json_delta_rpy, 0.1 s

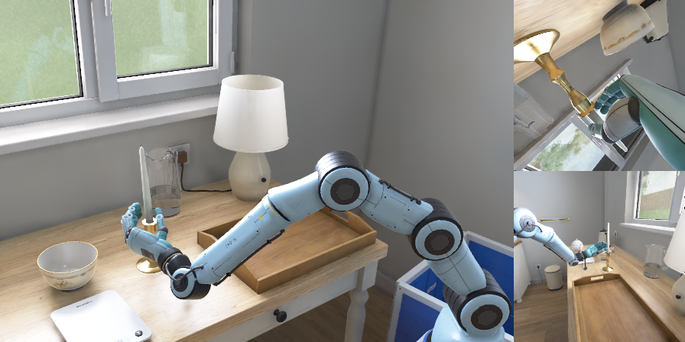R 695 -734 169, -60 -70 40, 74 -67 -7, 32, tips 17 31 148, 25 81 150, 5 79 149, -15 77 145, -33 78 130. Camera 1404 346 869, -66 -63 -41, -70 71 4

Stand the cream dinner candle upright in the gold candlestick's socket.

{"arm": {"position": {"x": 5.2, "y": 6.9, "z": 1.3}, "grip": 0.42, "thumb": {"thumb_x": 0.3, "thumb_y": -2.9, "thumb_z": 0.0}, "index": {"index_x": 0.1, "index_y": 3.5, "index_z": 0.0}, "middle": {"middle_x": 0.0, "middle_y": 3.1, "middle_z": 0.0}, "ring": {"ring_x": 0.0, "ring_y": 4.1, "ring_z": 0.0}, "little": {"little_x": 0.5, "little_y": 4.8, "little_z": 0.0}}}
